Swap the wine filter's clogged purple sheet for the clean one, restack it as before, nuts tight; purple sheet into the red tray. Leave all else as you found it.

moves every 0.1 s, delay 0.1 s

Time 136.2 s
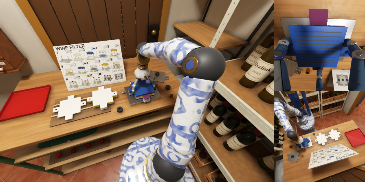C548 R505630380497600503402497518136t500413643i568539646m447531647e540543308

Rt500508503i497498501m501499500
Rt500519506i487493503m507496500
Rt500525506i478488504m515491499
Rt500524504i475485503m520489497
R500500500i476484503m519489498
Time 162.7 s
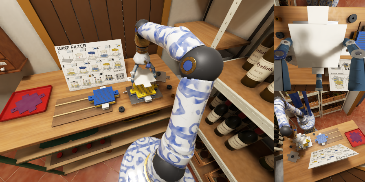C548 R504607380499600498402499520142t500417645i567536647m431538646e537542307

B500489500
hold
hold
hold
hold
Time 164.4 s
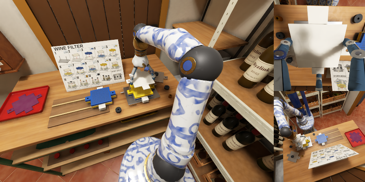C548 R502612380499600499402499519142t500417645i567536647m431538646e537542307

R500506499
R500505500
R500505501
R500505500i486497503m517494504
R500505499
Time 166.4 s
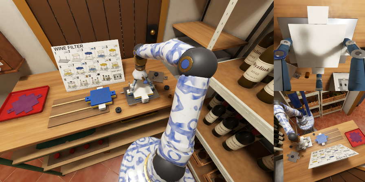C548 R502634380499600498402499519142t500416645i568537647m430539646e539545312

Rt500498500i502501500m499501500
Rt500498499i502502500m499501500
Rt500495498i506504499m496503499
Ri507506497m495504498
Rt500498499m496503498
Rt500501500i502503498
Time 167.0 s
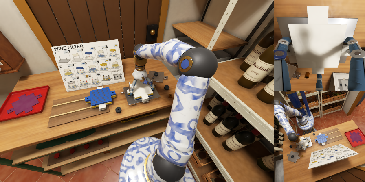C548 R502634380499600499402499519142t500410643i576542644m424543644e539545312

hold
R500496500
R500488500
R500478500
R500470500m501500500
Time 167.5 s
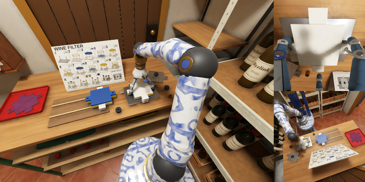C548 R502629380499600499402499519142t500412643i576544644m423544643e538544311

R500465500
R500462500
R500462500e500497495
R499462500
R490466498t500498498i502502498m497502498
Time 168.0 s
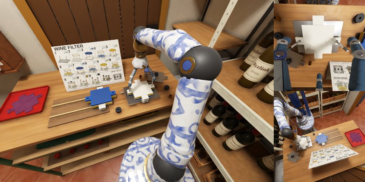C548 R502610380499600499402499519142t500412643i576544644m424544643e537542307

R471474494500500500500
R455485490501500500500
R447494488t500499500
R445498488501500500500
R444500488501500500500
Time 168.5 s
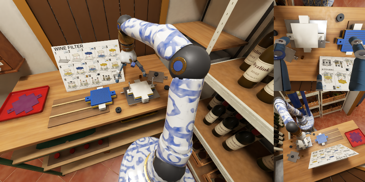C548 R480602375499600500402499519142t500409642i578546642m422545642e528542309

R444500488
R445500487501500501500
R445502488
R446505487501499501500
R450514489502499500500e474514513
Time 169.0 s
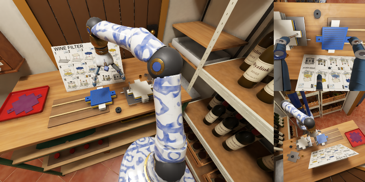C548 R451603368499600501402499519142t500409642i578546642m422545642e514547315

R458528491
R470537493501500501500
R484537496501500501500
R496527499
R500514500
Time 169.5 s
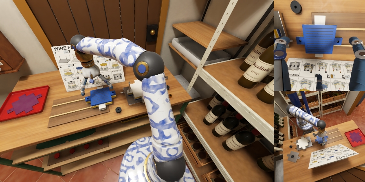C548 R438618365500600503402499519142t500410642i578546642m422545642e507552320

hold
hold
hold
R500509500500500501500
R500520499500500502500
R501528499
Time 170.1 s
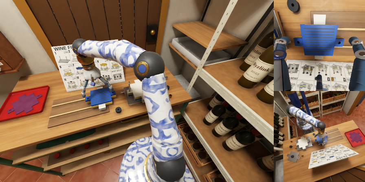C548 R438622365498600503402498519142t500410642i578546642m422545642e508552320

R500530499
R500524500
R500516500t500504502i498498502m502498502
R501508500t500509505i493496505m507496505
Rt500512505i490494505m511494505
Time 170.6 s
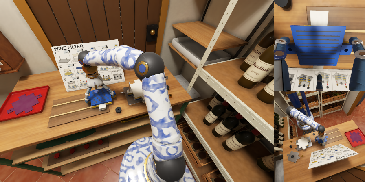C548 R438634365497600503402497519142t500411643i577545642m422545642e508554322

Rt500510503i489493504m511494504
R500500500t500507501i490494502m510494502
Rt500492497i498499500m510494500
Ri501500500m510494500
Rm509495500
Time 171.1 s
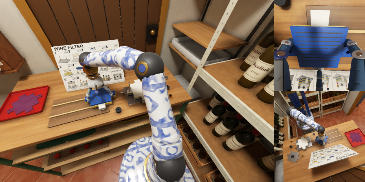C548 R438635365497600503402497519139t500417645i567540646m439535647e508554322

Rm510494500
Rm510494500
Rm509495500
Rt500507503i498498501m500500499
Rt500516505i489493503m506497500
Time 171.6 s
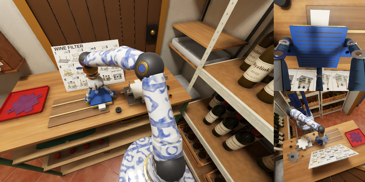C548 R438635365497600503402497519132t500413644i569540646m452528647e508554322

Rt500522506i479488504m514492499
Rt500522504i475485504m520488498
Ri476484504
Ri477483504m519489498
hold
Ri478482504
R500498500
R500492500
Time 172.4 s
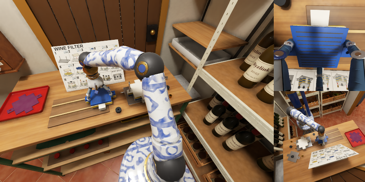C548 R438635365498600503402497519123t500422646i565540647m453528647e508554322

R500484500
R501471500
R504461501
R511454502e509491492
R520454504
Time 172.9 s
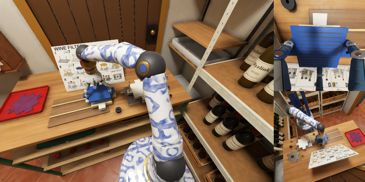C548 R439622365497600503402497519123t500421646i565540647m454527647e510551319

R533462507
R542474509t500518504i478481504m519490498
R550487511
R552495511
R553499511
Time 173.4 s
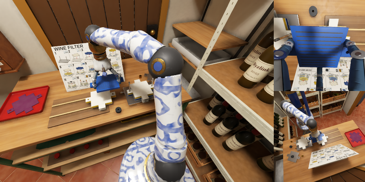C548 R459608369497600504402496519123t500421646i565539647m454528647e522544311

R553499511
R553500511
R552500511e520496490
R552499511
R551499511
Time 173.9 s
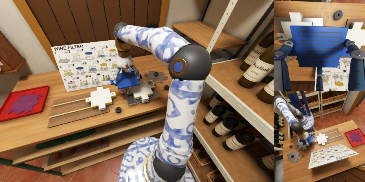C548 R486608375497600504402496518123t500421646i566539647m454528647e533540304

R543500508
R533500507
R518499504
hold
hold
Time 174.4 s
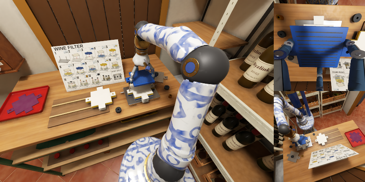C548 R503608379497600504402497519123t500421646i566539647m454528647e537540302

hold
R500500500
R500502499499499500500
R501504499499499501500
R501504500
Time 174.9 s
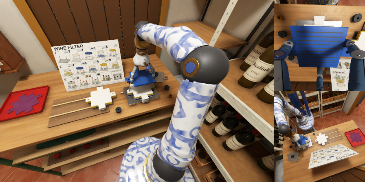C548 R503608379497600503402497518123t500421646i566539647m454528647e537540303

R500504500
R499505499
R500505499
R500505500
R500505501
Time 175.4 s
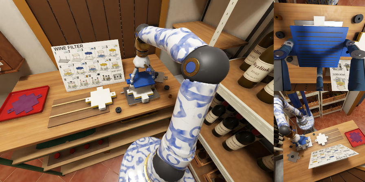C548 R503611379497600503402496518123t500421646i566539647m454528647e538540303

R500505500
R500504500
R500504500
R500505500
hold
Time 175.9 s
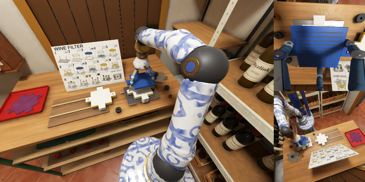C548 R503614379497600503402496518123t500421646i566539647m454528647e538540304

hold
hold
R500511500
R500524500
R500531500500499499500
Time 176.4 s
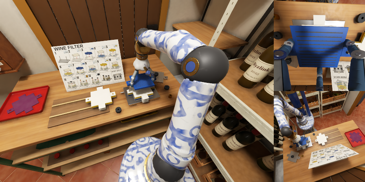C548 R503617379497600503402496518123t500421646i566539647m454528647e538541305

R500530499
R499523499501500499500
R499515500t501514504i483486504m514492499
R500507500t500504501i494495502m505497500
Rt500499500i501500500m499500500
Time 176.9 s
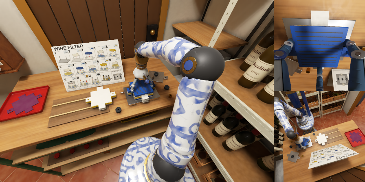C548 R503630379498600503402498517124t500420646i566539647m454528647e539542307

Rt500499500i501501500m499501500
R500500500t500499500i501501500m498501500
Rt500499500i501501501m498501500
Rt500496500i504502499m494504500
Rt500494498i509505495m484509500
R500494500t500490495i513507491m476513498
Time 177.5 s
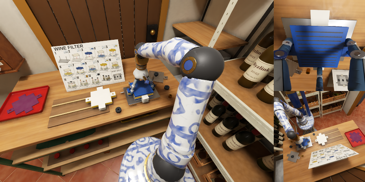C548 R503630379498600503402498517138t500414645i572542646m447532647e539542307

R500486500i512506492m476513495
R500477500t500497498i507503495e501497494
R500469500t500502500i502500499e501497493
R500464500i498499502
R500463500t500503501i496498503m500499500
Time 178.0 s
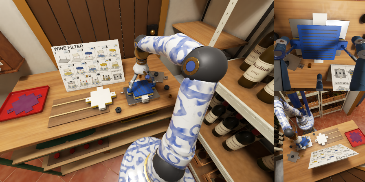C548 R503617379498600504402497517142t500410642i582547639m423545643e538541304

R495464499t500497498i499500500m497501497
R488465498499500500500i499500500
R474473495m497502498
R459485492499501499500
R448495490498501499500
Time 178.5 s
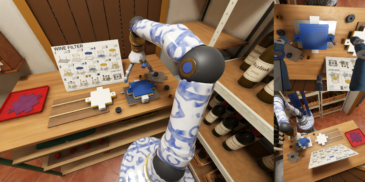C548 R493602377498600503402498518142t500407640i580547640m420546640e533540304

R444499490
R445500490499500500500
R445500489499500500500
R445500489499501500500
R445500490499501500500
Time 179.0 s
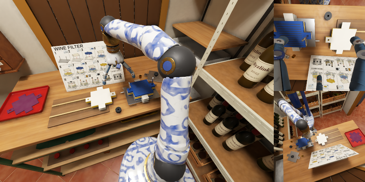C548 R464602371500600500402500519142t500407640i580547640m420546640e521545313

R446505489499500500500
R448512490499500500500e469519519
R457525492499501500500
R467538494499501500500
R480542496499500500500
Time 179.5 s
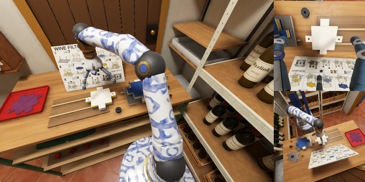C548 R440612366501600498402502520142t500407640i580547640m420546640e506554321

R491537498499500500500
R498525499
hold
R501502500
hold
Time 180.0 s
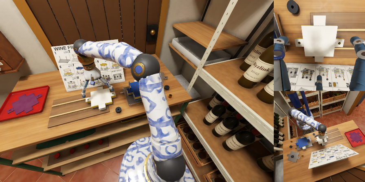C548 R438623366501600497402502520142t500407640i580547640m420546640e505556323

hold
R500505500500500501500
R499515500500501502500
R499525500
R500530500
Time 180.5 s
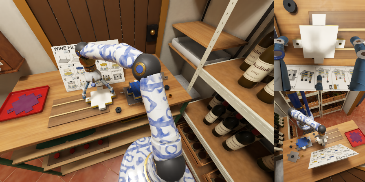C548 R437629366500600497402500521142t500407640i580547640m420546640e506557324

R500528500
R500519500t500501501i501500499
R500511499t500507505i497498503m505497504
Rt500512506i492495506m510494506
R501501500t500512506m511494506
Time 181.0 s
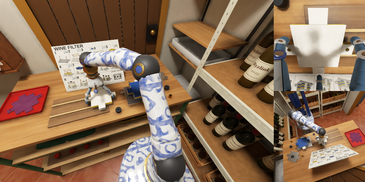C548 R437638365500600497402500521142t500413644i578545642m424544643e506558326

Rt500509503i490494505m510494504
Rt500498499i490494503m507496502
Rt500492496m501499500
Rm501499501
R500500500t500501501i496499502m506497502
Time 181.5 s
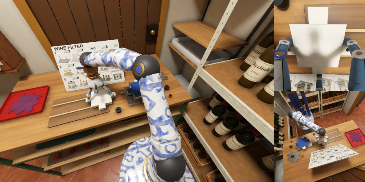C548 R438638366500600497402500521142t500412643i568538646m429540646e506558326

Rt500508504i492496503m511494504
Rt500512505i487494504m516492504
Ri486493504
Rt500508503m515492504
hold
Ri487495503
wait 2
R500493500
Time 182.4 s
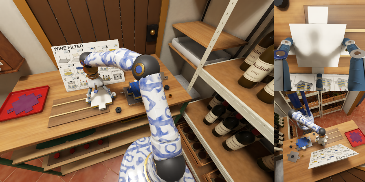C548 R437638366500600496402500521142t500416646i567536647m432539646e506558326

R500484500
R501471500
R504461501
R510453502e508490493
R518453504
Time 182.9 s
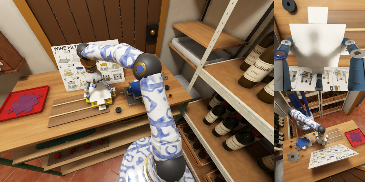C548 R439622366499600497402500521142t500416646i567536647m432539646e507555323

R531461507i487496503m514491504
R541472509
R549485510
R552494511
R553499511
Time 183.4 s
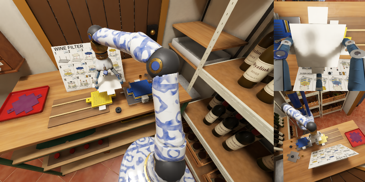C548 R461610371499600497402500521142t500416646i567536647m431538646e520547317

R553500511
R553500511
R553500512500499499500e524495490
R553500511
R552499511
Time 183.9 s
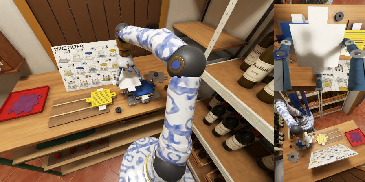C548 R488610377499600497402500520142t500416646i567536647m431538646e533543310

R543499509
R532500507
R518500504i487497503m515492504
hold
hold
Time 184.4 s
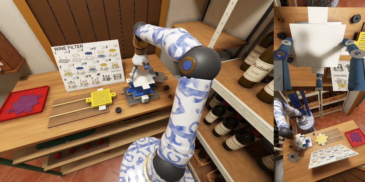C548 R503610380500600497402500520142t500416646i567536647m431538646e537543308

hold
hold
hold
R499502500500500499500
R498505500499499498500
R498506500499499498500
